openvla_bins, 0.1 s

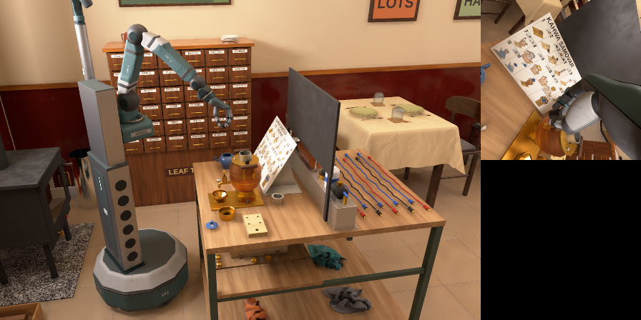R -84 -176 1897, 6 99 12, 99 -7 14, 11, tips 15 32 124, 22 59 126, 5 58 125. Base. Camera 974, -1 -90 -43

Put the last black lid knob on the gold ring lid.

138 138 118 127 132 129 0 128 129 128 128 128 128 128 128 128 128 128 128
